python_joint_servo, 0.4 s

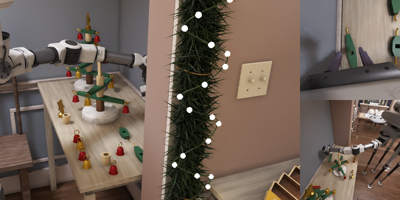R joints -15 86 104 45 53 70 81, 894 -189 85, -11 -47 -88, -98 22 0, 52. Torso joints 672. Base. Camera -274 -1118 800, 70 59 -41, 66 -75 4
arm.servo_j([-0.260, 1.500, 1.823, 0.785, 0.930, 1.230, 1.415])
arm.gripper.move(0.052)
torso.move(0.672)
base.move(0.000, 0.000, 0.000)

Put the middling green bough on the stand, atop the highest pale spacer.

arm.servo_j([-0.235, 1.461, 1.824, 0.727, 0.937, 1.228, 1.458])
